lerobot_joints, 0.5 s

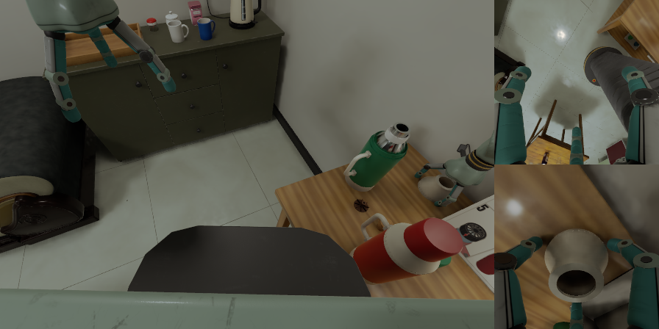R joints 61 61 -81 42 -109 80 -81, 457 -641 18, 0 0 -100, -79 -61 0, 107, tips 0 -65 147, 52 30 146, -52 30 146. L joints 120 45 -86 111 -110 134 -69, 397 215 450, 0 0 -100, 0 -100 0, 142, tips 0 82 147, 71 -41 147, -71 -41 147. Torso joints 411. Base. Camera 98 0 656, 57 1 -82, 2 -100 0
{"right_j1.pos": 60.6, "right_j2.pos": 60.6, "right_j3.pos": -81.4, "right_j4.pos": 41.7, "right_j5.pos": -109.0, "right_j6.pos": 79.9, "right_j7.pos": -81.5, "right_grip.pos": 75, "right_thumb_x.pos": 0.0, "right_thumb_y.pos": -65.3, "right_thumb_z.pos": 146.6, "right_index_x.pos": 51.8, "right_index_y.pos": 29.9, "right_index_z.pos": 146.4, "right_middle_x.pos": -51.7, "right_middle_y.pos": 30.0, "right_middle_z.pos": 146.3, "left_j1.pos": 120.4, "left_j2.pos": 45.4, "left_j3.pos": -85.8, "left_j4.pos": 110.5, "left_j5.pos": -109.6, "left_j6.pos": 133.8, "left_j7.pos": -69.3, "left_grip.pos": 100, "left_thumb_x.pos": 0.0, "left_thumb_y.pos": 82.0, "left_thumb_z.pos": 146.6, "left_index_x.pos": 71.1, "left_index_y.pos": -41.0, "left_index_z.pos": 146.5, "left_middle_x.pos": -71.1, "left_middle_y.pos": -41.0, "left_middle_z.pos": 146.5, "t1.pos": 411.5, "forward.pos": 0.0, "left.pos": 0.0, "turn_left.pos": 0.0}

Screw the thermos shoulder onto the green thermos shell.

{"right_j1.pos": 60.3, "right_j2.pos": 60.5, "right_j3.pos": -81.3, "right_j4.pos": 41.5, "right_j5.pos": -108.8, "right_j6.pos": 79.5, "right_j7.pos": -81.4, "right_grip.pos": 67, "right_thumb_x.pos": 0.0, "right_thumb_y.pos": -56.5, "right_thumb_z.pos": 146.6, "right_index_x.pos": 47.7, "right_index_y.pos": 27.9, "right_index_z.pos": 146.3, "right_middle_x.pos": -47.6, "right_middle_y.pos": 28.0, "right_middle_z.pos": 146.3, "left_j1.pos": 120.4, "left_j2.pos": 45.4, "left_j3.pos": -85.8, "left_j4.pos": 110.5, "left_j5.pos": -109.6, "left_j6.pos": 133.8, "left_j7.pos": -69.3, "left_grip.pos": 100, "left_thumb_x.pos": 0.0, "left_thumb_y.pos": 82.0, "left_thumb_z.pos": 146.6, "left_index_x.pos": 71.1, "left_index_y.pos": -41.0, "left_index_z.pos": 146.5, "left_middle_x.pos": -71.1, "left_middle_y.pos": -41.0, "left_middle_z.pos": 146.5, "t1.pos": 411.5, "forward.pos": -0.1, "left.pos": -0.2, "turn_left.pos": 0.0}
